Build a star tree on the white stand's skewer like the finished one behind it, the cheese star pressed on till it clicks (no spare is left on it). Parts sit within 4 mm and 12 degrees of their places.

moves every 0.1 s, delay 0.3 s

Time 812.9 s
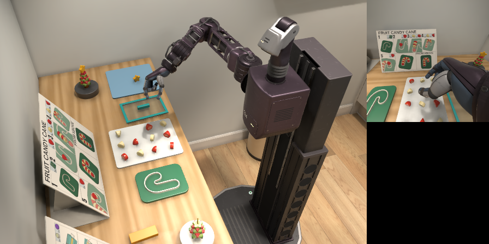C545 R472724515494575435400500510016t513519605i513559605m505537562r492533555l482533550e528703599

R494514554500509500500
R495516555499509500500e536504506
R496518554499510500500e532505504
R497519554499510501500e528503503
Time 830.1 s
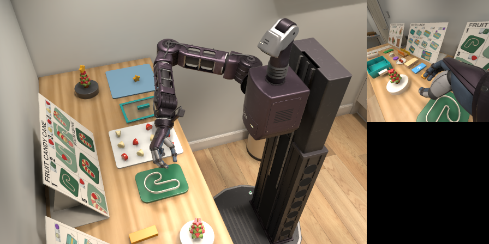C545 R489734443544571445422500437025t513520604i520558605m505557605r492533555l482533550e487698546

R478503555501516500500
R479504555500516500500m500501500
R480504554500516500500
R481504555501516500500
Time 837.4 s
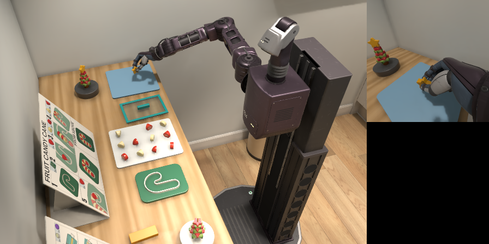C545 R445755603444573461442500582007t513529604i519549605m505549605r492534548l482535543e548707606

R493481446500492500500
R492486442500491500500
R493489441500492500500r500501499
R493490440499491500500
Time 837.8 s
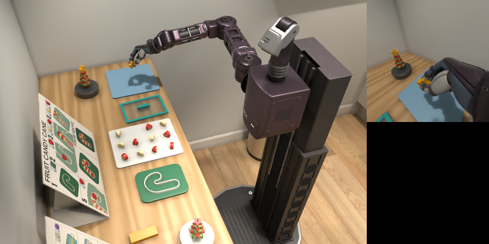C545 R444741590447573457437500578007t513529604i520548606m505549605r491535547l482535543e548705606

R494490440499491500500
R495490441500491500500
R496490441500491501500
R498490440500491501500
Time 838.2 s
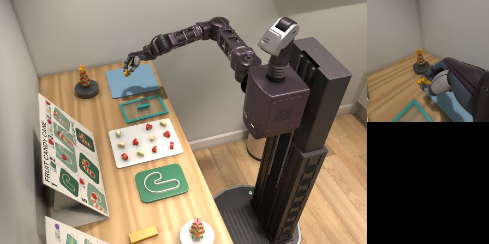C545 R441736567453573451428500570007t513529604i520548606m505549605r491536547l482535543e539705603

R501491440500491500500
R502492441500490500500
R504492440499490500500
R506493441500491500500
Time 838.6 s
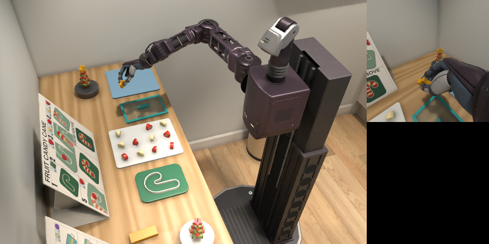C545 R439732543459573446420500560007t513529604i520548606m505549605r491536547l482535542e526705598

R509493441500491500500
R511494441500490500500
R513495442500490500500
R516496442500490500500
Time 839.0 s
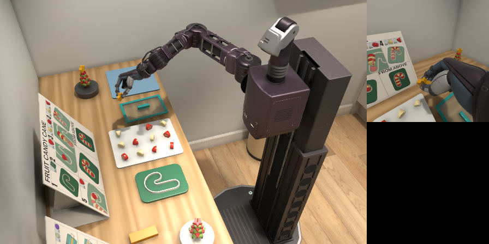C545 R441730519466573441413500550007t513529604i520548606m505549605r491536547l482535542e514705590

R518496443500490500500
R520496444499490500500
R523497445500491500500
R525499445500491500500
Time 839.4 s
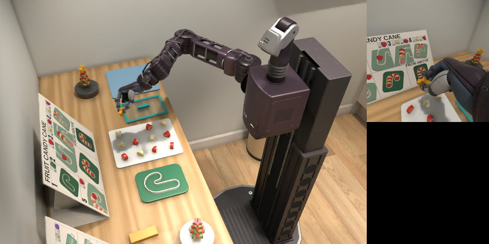C545 R446728496475573437407500537007t513529604i520548606m505549605r491536547l482535542e502706577

R528499446500490500500
R529500448499490500500
R531501449499491501500
R533502450500491501500
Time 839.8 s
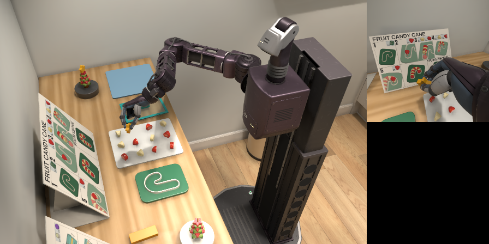C545 R455727473483573434403500525007t513529604i520548606m505549605r491536547l482535542e492707562

R535502451500491500500
R537502452500490500500
R537503453500491500500
R537503454500491500500
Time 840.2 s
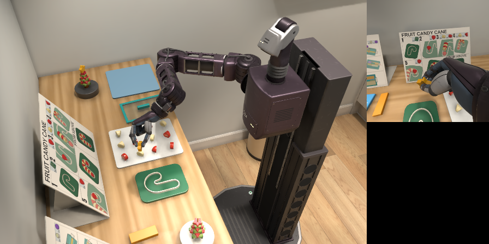C545 R467727452492573432401500512007t513529604i520548606m505549605r491536547l482535542e487708545

R537503453500491500500
R538503452500491500500
R538503452500491500500t500514495i499492496m500495498
R537503453500491500500
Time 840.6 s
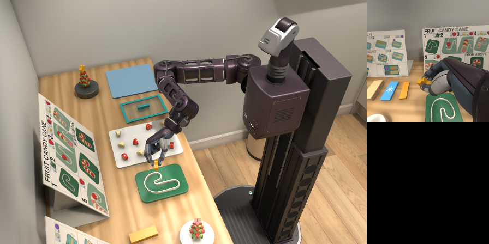C545 R481728433501573432400500499007t513529604i520548606m505549605r491536547l482535542e485710527

R537504454500491500500
R536503455499491500500
R532506460499492500500
R526511468500494500500t503514495i498493498m500493497
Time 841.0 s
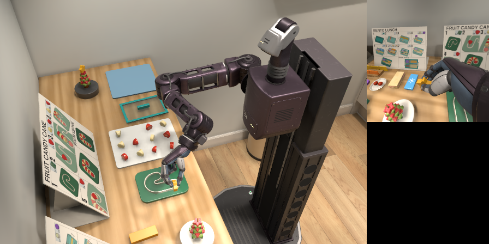C545 R496730414509573433401500487007t511529604i520548605m505549605r491536547l482535542e488711507

R517514479500496500500
R509513490
R503510497499499500500
hold
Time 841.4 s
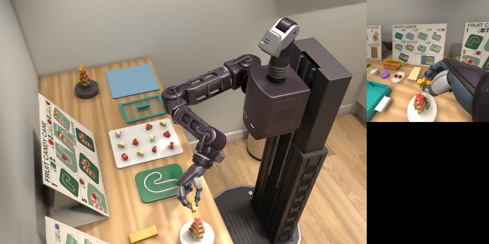C545 R509733398517573434403500476007t511529604i520548605m506550605r491536547l482535542e495713492

hold
Re498440499
hold
R501500500
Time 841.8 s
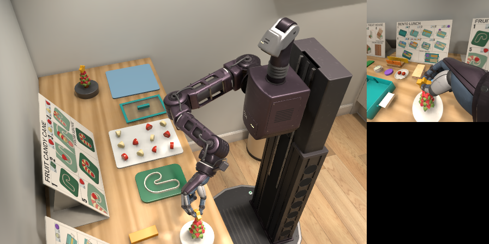C545 R511737395518573434403500474007t512529604i520548605m506550605r491536547l482535542e496716490

Rt503514495m499493497
hold
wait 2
R502500501
hold
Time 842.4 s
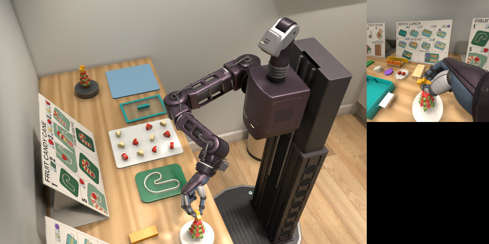C545 R511737395518573434403500474007t512529604i520548605m506549605r491536547l482535542e496716490

R501500501
hold
hold
hold
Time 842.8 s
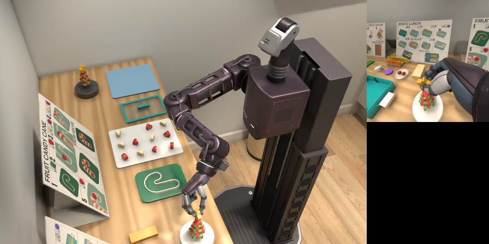C545 R512737395518573434403500474007t512529604i520548605m506549605r491536547l482535542e496716490

R501501500501500500500
R501502501e499493500
R501503501e498490501
R501503501e498490501
R501504500e499492500
R501506500501500500500t504514495m499493497e500494499
R501507500e500494499
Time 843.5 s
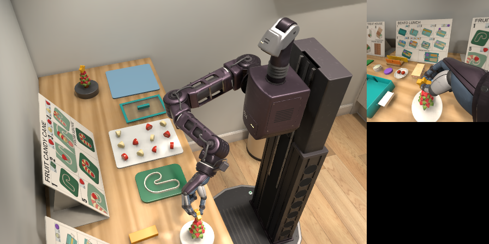C545 R512738396518573435403500474007t512529604i520548605m506549605r491536547l482535542e496714491

R501508500e499497501
R501507500
R501506500
hold
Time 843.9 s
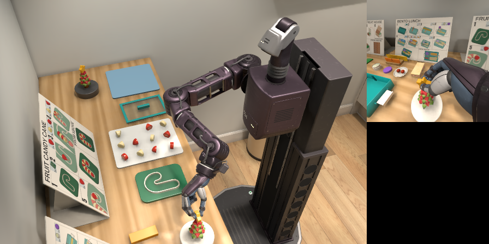C545 R512740396518574435403501474007t514529604i520548605m505549605r491536547l482535542e496711491

Rt501514495
hold
hold
Rt502523491i498488495m499491496r500500501l500500501
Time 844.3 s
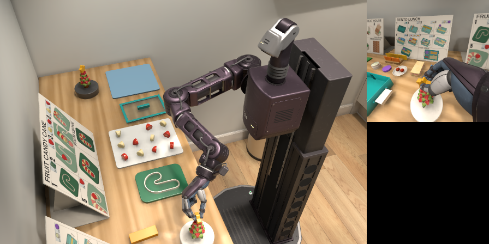C545 R512742396518574435403501474007t514529604i520548605m505548605r491536547l482535542e496712491

R501501500t503531484i497484492m499487492
R501503500i497483492m499486492
R500505500t504531483r500501499
R500507500l500500499
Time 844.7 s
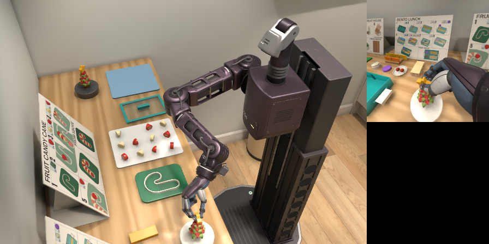C545 R512742396518574435404501474006t514529604i520548605m505548605r491536547l482535543e496712491

R500510500t503530484i499482492m500486493
R501511500
R501512499
R501513499t499530484m503489495
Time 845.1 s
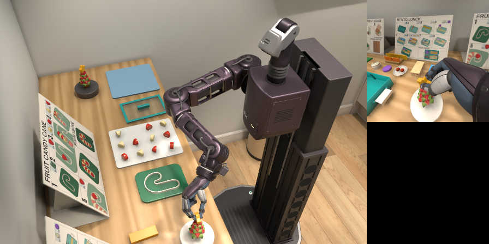C545 R512743396518574435404500474005t514531604i516548605m504548604r491536547l481535543e496713491

R501513498t501531484i496483493m503488494
R501513497
R501511497
R501508497
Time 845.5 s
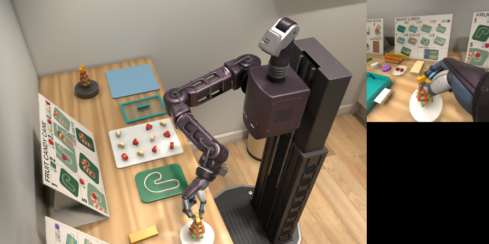C545 R512744396518573434403500474004t517530604i521548605m503546604r491537547l481535542e496714491

R501505497e501497498
R501502497
R501500497
R501500497
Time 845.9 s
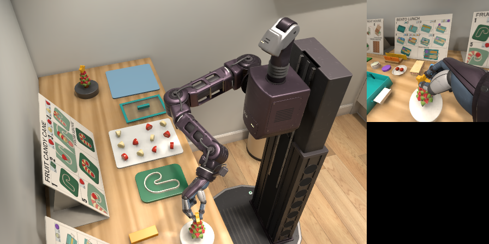C545 R512745396518573434404500474004t519531604i521548606m504546604r491537547l481535542e496714491

hold
hold
R501501498
Rt499528486i497485493m500489494
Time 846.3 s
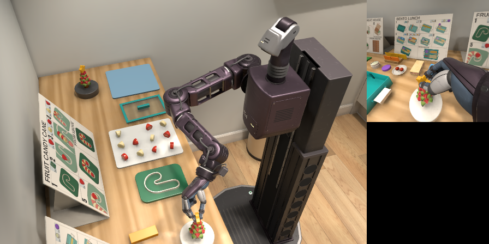C545 R512744396518574435404501474004t518531604i520548606m504546604r491537547l481535542e496713491

R501499498t498521491i497488495m501492496
R501498498t498516494i497491496m501494497
R501497498t498513495i498492497m501496498
R501496499t498511497i499494498
Rt498509497i500495498m500497499
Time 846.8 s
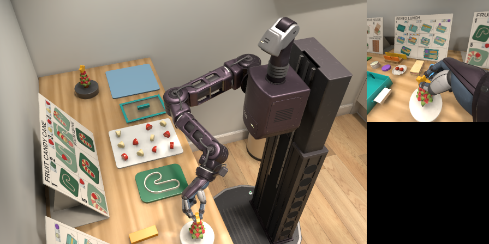C545 R512744396518574435404501474004t517530604i521548606m503546604r491537547l481535542e496713491

Rt498508498i499496499m501498499
Rt499507498r500500501l501500501
Ri499497499r500499501
Rt500507498i500497499r500499502l501499502
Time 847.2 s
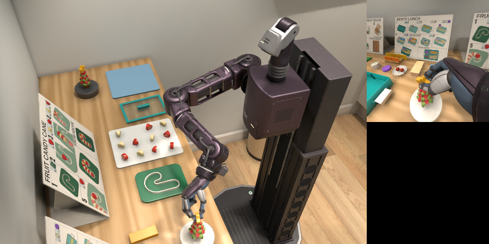C545 R512743396518574435404501474006t517529605i520549606m504547604r491537547l481535542e496712491

R501500500500499500500t499506498
R501500500500496500500
R500501499500492500500r500499501l500500501
R499502499500487500500m499498499
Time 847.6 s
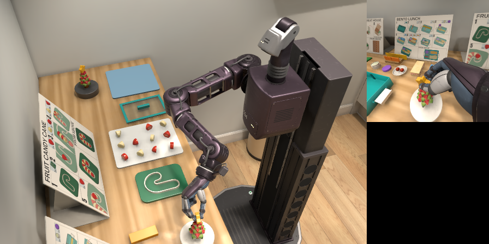C545 R512743396518574435404501474007t516529605i520549606m505548605r492536548l482535544e496712491

R499502499499486500500r500500501
R499501499499489500500i499498499r500500501
R500501499500494501500t500503500i500499500m500499500e498496503
Rt501500500i501500500m501500500r500500499
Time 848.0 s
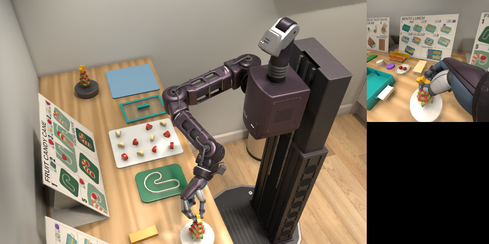C545 R512743396525574437407501464007t516528605i520549606m505548604r492535550l482534545e494712493

R501500500500499500500t500498500i500502500m501502500r500500499
Rt500496500i500504500m500504500
Rt498491499i501510499m500509500r500500501l500500501
Rt497494500i500508500r500499502
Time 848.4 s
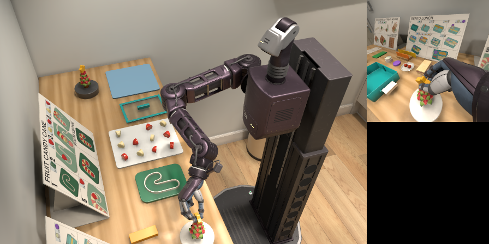C545 R511743396531574440411500454009t517528605i521549606m505548605r492535550l482534545e493711495

Rr500498503l500500501
Rt498499500i499501500m500502501r500498503l500500501
R501498500r500500502l500500501
R501494499t499500500r500500502l500500501
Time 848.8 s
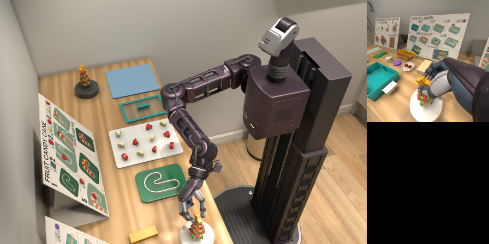C545 R511743396532574440411500454024t515521604i521558605m505556605r492535551l482534546e493711496

R501488499r500501502l501499503
R501481500
R502477500502500501500l500500501
R503478500505501502500l500500501
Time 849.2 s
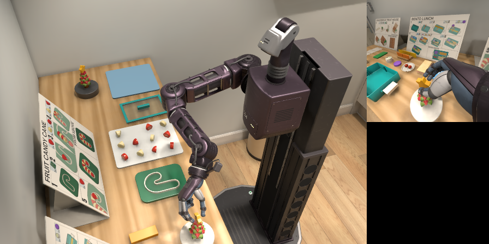C545 R511742395531574440411500454026t513520605i520558605m505558606r492533554l482534547e493711496

R506482498508501504500
R508489497512502506500e511473483
R510495497514502508500e515469480
R510498497515502508500e519466478
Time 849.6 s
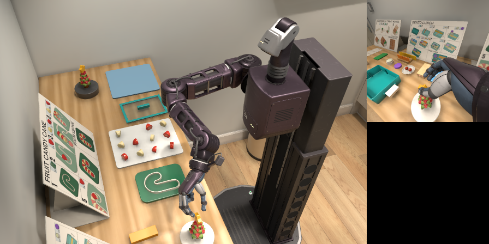C545 R512734395530577443411501455026t513520605i520559605m505558606r492534555l482533550e493705494

R510498497515502508500e521469479
R509497497515502507500e523473479
R508498498513502506500e521478483
R505498498509501504500e517483487
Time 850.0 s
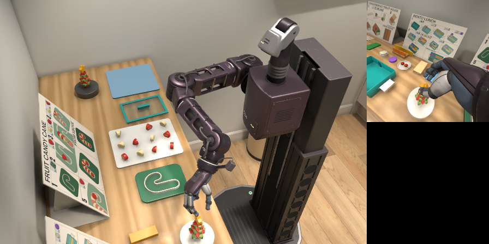C545 R515732395520589458410500457026t513520605i520559605m505558606r492534555l482533550e499693487

R503499499505501503500e511488493
hold
hold
R501500500
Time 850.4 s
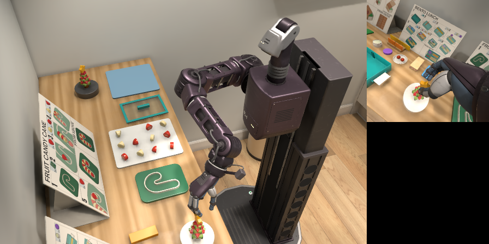C545 R517732394513595472409500459026t513520605i520559605m505558606r492534555l482533550e507684480

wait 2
Rt512505500i501509501m500505501r500500501
Rt533520494i502530498m500523503r500500514l500499505
Rt541537481i502550485m499542499r497522541l497506525
Rt529549468i501547478m499553487r494566538l489535536
